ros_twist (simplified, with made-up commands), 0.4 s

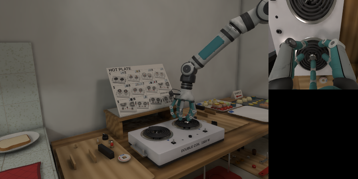R 513 374 121, 0 21 -98, 58 -80 -17, 60, tips 0 -38 147, 36 -12 147, 22 30 147, -23 31 146, -36 -12 147. Base. Camera -168 1035 446, 86 -48 -18, -49 -87 -5

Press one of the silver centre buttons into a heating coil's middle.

twist: {linear: {x: -0.003, y: -0.037, z: 0.003}, angular: {x: -0.24, y: 0.00, z: 0.00}}
gripper: {position: 0.060}
thumb: {thumb_x: 0.000, thumb_y: 0.000, thumb_z: 0.000}
index: {index_x: 0.000, index_y: 0.000, index_z: 0.000}
middle: {middle_x: 0.000, middle_y: 0.000, middle_z: 0.000}
ring: {ring_x: 0.000, ring_y: 0.000, ring_z: 0.000}
little: {little_x: 0.000, little_y: 0.000, little_z: 0.000}
cmd_vel: {linear: {x: 0.000, y: 0.000}, angular: {z: 0.000}}
